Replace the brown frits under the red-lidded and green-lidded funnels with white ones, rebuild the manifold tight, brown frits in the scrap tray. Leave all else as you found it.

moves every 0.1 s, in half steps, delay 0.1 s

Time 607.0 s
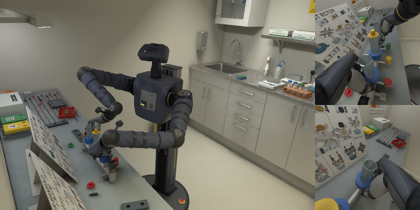C522 R415672548473591469424500565033t515514624i515579625m507545563r490543556l478542551e398598601 L442672504518591537590500456033t515486624i515421625m506456563r490458557l478459551e526644505

R503498500t500502500i500498500 L500500503500520500500t500498500i500502500m500501501r501500500
R502498501500494500500t500499500i500501500 L503500500498496499500t500501500i500499500
R498498503500466500500t500498500i500502500 L506500499498466499500t500502500i500498500
R495498506500438500500t500496500i500503500 L508500496498436499500t500504500i500497500
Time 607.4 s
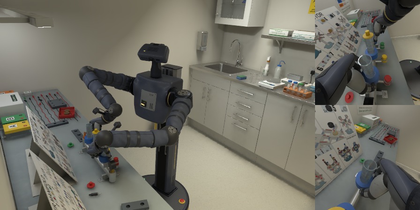C522 R415672548471591471429500570036t515513624i515581625m507545563r490543556l478542551e402597597 L442672505522591535586499449035t515488624i515419625m506457563r491458557l478459551e519642506

R492500507500410500500t500494500i500506500m500499502r500499502l500499501 L512500497500410500500t500506500i500495500m500500502r500501502l500501501
R491500505500398500500i500504500m500499506r500499504l500498504 L513498500499398502500t500504500i500495500m500500506r500502503l501502503
R491498505500404500500t500498500m500498507l501497504e443484595 L510498503499402502500i500497500m500500506r499501505l500502505
R490498503500412500500m500499507r500499506l501499505e447492599 L508498506500410500500m500500506l500501504
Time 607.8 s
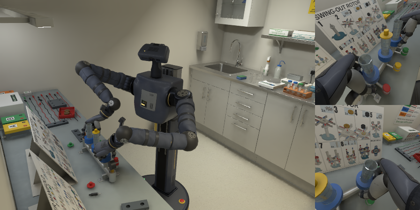C522 R414672548495591460401500512043t515507624i515586625m507544567r490541559l478540553e393592611 L443672504496592540599499512043t515493624i515413625m506457568r491460559l479460554e541647504

R490500500500414500500m500500505e448504604 L508500506502414501500m500500505r500500502e552502505
R490500497500412500500m500501504r500500503l500500503e453514608 L507502508502414501500r500500502l501500502e521536512
R491500495500412500500r500500502 L505500507500412500500r500500502e486564517
R491500495500416500500r500500502l500500502 L503498505500412500500r500500502l500500502e460558515
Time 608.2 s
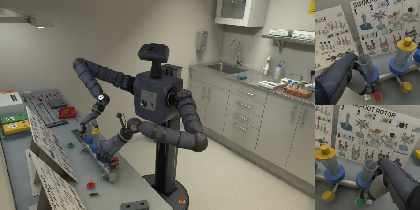C522 R414672548520592465414500449043t515507624i515586625m507544574r490541564l478539558e382592632 L444672505472591530572499569043t515493624i515413625m506457573r490460563l479461557e554649505

R492500494501418498500 L503498505500416500500r500500502l500500502
R492500494501426498500t500505500i500495500r500500501 L503500505500424500500t500493500i500505500m500500501r500500502
R493498492498442499500e508480506 L502502504500440497500t500490500
R496496492497462500500i501500500e508486496 L500502503500460497500t500496500i500505500
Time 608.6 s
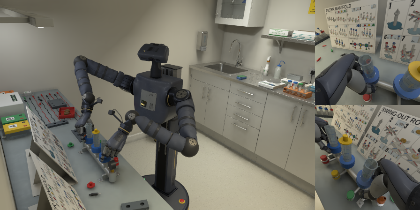C522 R413672548536592483456501410040t515509624i514585625m507544574r490541565l478539559e380592645 L444671506459591509522500598038t515490625i515416625m506457574r490460566l479461559e544658508

R498496496497482500500t501504500i501502500 L500500503500480497500t500502500i500505500
R498498499t500503500 Li500501500
Rt500503500 L500500500t501495500i501506500m500500499r500500499l500500499
Rt500501500i500497500 Lt500487499i501513499m500500497r500500497l501500497
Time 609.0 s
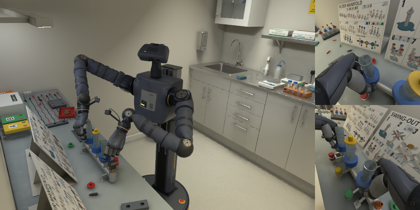C522 R412671547538591486467500406037t515513624i515586625m507544574r490541566l478539559e381590645 L444671506460591504509500600036t515489625i515419625m506457574r490460566l479461560e538659508

Rt500506500i500492500m500500499r500500499l501500499 Lt501483498i502517498
R502502501503508500500t501512498i501486499m500500497r500500497l501500497 L500500500500508500500m500500497r500500497l501499497
R503502502503524500500t501516498i501484499e485528509 L500500497500526500500t501482497i502519497m500500497r500500497
R505502504500538500500m500500497r500500497l501500497e474552517 L499500494502540501500m500500497r500500497l500500498
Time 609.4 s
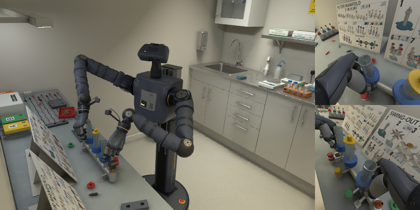C522 R413672548538592486463501407033t514515624i515581625m507544572r490541564l479539557e381590645 L444672506460592506514500599032t515486624i515420626m506457571r490460562l479460556e539659508

R503502505500554500500t503518498i501482498m500500497r500500497e472566506 L499502494502552501500m500500497r500500497l500500498
R505502507500572500500m500500497l500500498e484556475 L497502495500570500500m500500497l500500498
R506502505499586502500m500500497r500500497l500500498e502524440 L495502493500586500500m500500497r500499497l500499498e550462491
R508502503499590502500e518496410 L495502493502590501500e538438484
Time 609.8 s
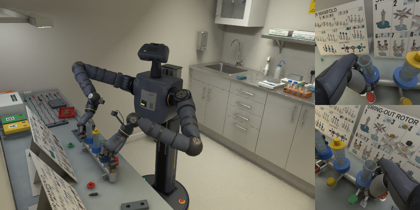C522 R413672548528591471426501432032t515516625i515581626m507544568r490540560l479539555e376601645 L444672505467592522556500583032t515485624i515420626m506457567r490460559l479460553e549656507

R508500503500588500500m500500497r500501497l500501498e533486394 L494502495502586501500m500500497l500499498e512442484
R509502502500588500500e544488387 L492500494502586501500t501484498i501519497m500499498r499499499e479470491
R509502502500590500500t502518497m500500497l500501498e556486384 L491500495500588500500
R510500500502592501500r499501499l500501499e561492390 L490500500500590500500
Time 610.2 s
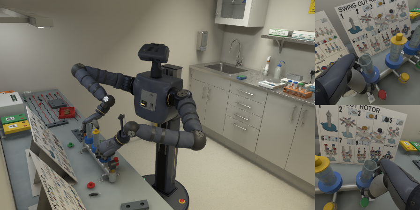C522 R414672548504591459400500491032t515516625i515581626m507544565r490541557l479540552e382600624 L443672504487591539595500533032t516486624i515420625m506456564r490459557l478459551e551646504

R510502497502594501500e567494400 L490500500500594500500t500483497i502519497m500499499r500498499l500499500
R508502496502594501500m500501499r500501499l500501499e571490413 L490502503500596500500
R507500498500584500500e558502434 L492500504500586500500
R505500497500564500500 L495500503500564500500
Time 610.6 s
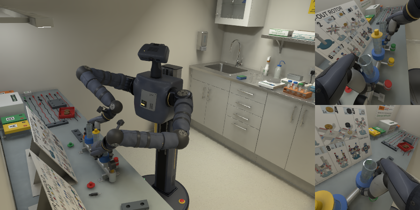C522 R415672548477591466417500556032t515515625i515580626m507545563r490542556l478542551e396598603 L442672504514591539594500466033t516486624i515420625m506455563r490457556l478458551e531645504

R503500500501538498500t501509499i501491499e524502476 L498500503500538500500t500492499i501510499
Rt500499500i500499500m500499500l500500501 L500500503498516499500t501500500i499500500
R500500503500488500500t500499500i500502500 L503500500498490499500t500501500i500498500
R496500505500460500500t500498500i500503500 L506500499498460499500t500502500i500498500
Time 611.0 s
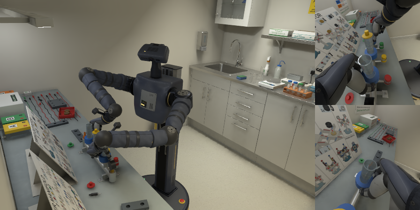C522 R415672548470591473432500574035t515513625i515581626m507544563r490542556l478542551e402599597 L442672505523591534583500445035t516487624i514419625m506455563r490457556l478458551e518642507

R493500505500432500500t500497500i500504500 L508500496500432500500t500503500i500497500
R491498505500410500500t500493500i500506500m500500503r500499502l501499502 L512500497500408500500t500506500i500495500m500501503r500501502l500501501
R491498505500400500500t500495500i500503500m500500506r500497503l500499503e442476589 L513498500499400502500t500505500m500501506r500502505l501502505
R492498504500406500500m500500506r500498506l501498505e445480595 L509498505499406502500t500503500i501498500m500500506r500501504l500501503
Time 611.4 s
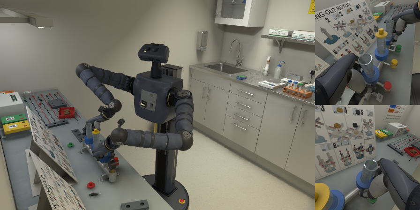C522 R414672548489592462404500528042t515508625i515587626m507544565r490542557l478541553e395595606 L443672504502591541600499496041t515492624i514414625m506456565r490458557l478459552e536646504

R490500503500412500500m500500506l500500503 L508498506500412500500m500500506r500503504l501502503
R490500500500414500500m500500505r500500503l500500503 L508500506500414500500m500500505r500502504l501502503e549502506
R490500497498414499500m500500504r500500502l500500502 L507500508500414500500m500501504e516538512
R491500495498414499500r500500502 L504500508502412501500r500500502e484566518
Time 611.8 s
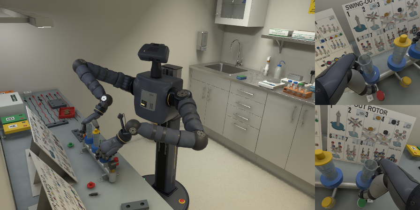C522 R414672548515592463407500462044t516506625i515587626m507544573r490540563l478540557e383593627 L444672505477592533581500558044t515493624i515413625m506456572r490461563l479462557e553646504

R491500495500416500500r500500502 L503500505502414501500r500500502l500500501e463556514
R492500494501420498500r500500502l500500501 L503500505500418500500m500500501
R493500492501430498500t500506500i500493500l501499502 L503500505501428498500t500495500i500505500r500499502l500499502
R493498492498444499500t499500500i500499500e504488511 L502500504501442498500r500499501
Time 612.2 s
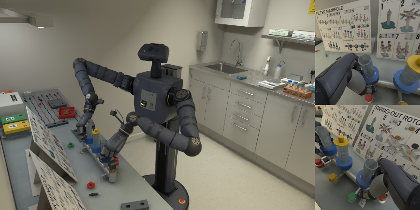C522 R413672548534592479446501416044t516506625i515586626m507544574r490540565l478540559e378595645 L444672506461591514533500594043t515493624i515414625m506457574r490461565l479462558e548656507

R496496492497462500500t500505500i500495500m500500499r500501500l501500500e499500504 L500502503500460497500t500495500i500505500
R498498496497482500500t500510499i501490499m500500497r500500497l500500497e497508500 L500502503500480497500t500496500i500505500
R498498499500494500500t501517498i501483498l500500497 Li500505500
Ri501485498m500500497r500500497 Lt500501500i500501500
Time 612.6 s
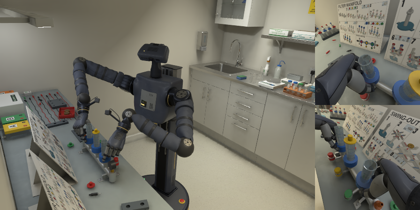C522 R412672547538591486467500406034t515514624i515581625m507544572r490540564l479539558e378594646 L444672506459591504509500600035t515488624i515419626m506457574r490460566l479461560e539658508

R502498501t501516497i502481497m500500497r500500497l501501498 Lt500495500i500506500m500500499r500500499l500500499
Rt501517497i502481497m500500497l501501498 Lt500487499i501512499m500500497r500500497l501500497
Rm500500497r500500497l500501498 Lt501483498i502518497
Rt501516498m500500497r500500497l500500498 Lm500500497r500500497l501499497
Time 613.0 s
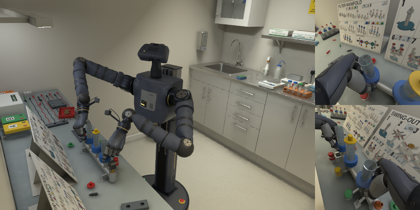C522 R412672547538591487467500406032t515515624i515580625m507544568r491540561l479540555e378594646 L444672506460591504509500600033t515486624i515421626m506457572r490460564l479461558e538658508

R502498501 Lt501482498i502519497m500500497r500500497
Rm500500497r499501498l500500498 Lt501482497m500500497r500500497l500500498
Lm500500497r500500497l500500498
Lm500500497r500500497l500500498
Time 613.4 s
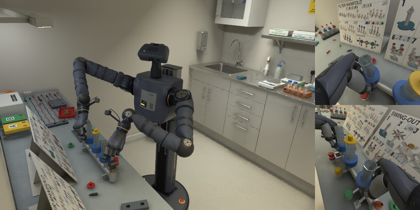C522 R412672547538591487467500406032t515515624i515580625m507544565r490540558l479540553e378594646 L444672506460591504509500600032t515486624i515421625m506457569r490460561l479460555e538658508

Rm500501499r500501499l500501499
R503498502500502500500 L499500502500502500500m500500497r500499498l500499498
R503500505500518500500e492520507 L498500499500518500500
R505500507500536500500r500502499l500501499e483542512 L500500497500538500500
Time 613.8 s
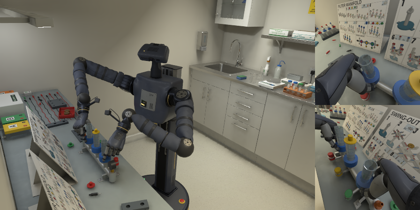C522 R412672547538592486465500406033t514515624i515580625m507545563r490541557l478541552e378594646 L444672506460592505511500599032t515486624i515421625m506456565r490459558l479459552e538658508

R505500509500552500500e479558507 L498500496500552500500m500499498r499499499l500499499
R505500509500572500500e485554480 L497500495500572500500
R508500509500588500500 L495500493502588501500e557466492
R509498507499592502500 L494502495502592501500m500499500r500499499e542440485
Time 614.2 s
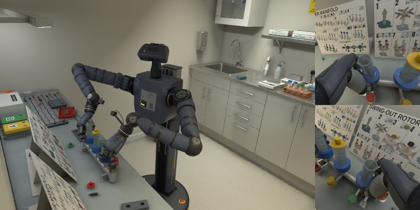C522 R413672548528592472428501431032t515516624i515581625m507545563r490543556l478542551e375604646 L444672505467592522554499584033t515486624i515421625m506456563r490458557l478458551e548656507

R511498506499590502500 L494500495500588503500e515438484
R509498505500588500500 L492500497500584503500e483466489
R510498503500588500500e551486387 L493500499500586500500
R512498502500590500500e559490391 L492500501500588500500
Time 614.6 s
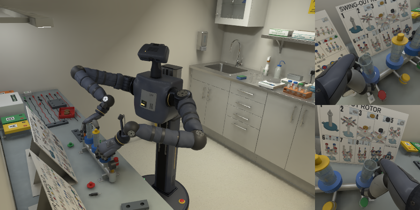C522 R414672548505591460401501489033t515515624i515580625m507545563r490543556l478542551e380603625 L443672504486591538594499535033t516486624i515421625m506455563r490458556l478458551e552645504

R512498502502590501500e571476401 L492500501502590501500
R511498499502592501500e581464411 L492500504500594500500
R510498497502588501500e566484430 L492498507499590502500
R507498498500568500500e543504452 L495498506499570502500
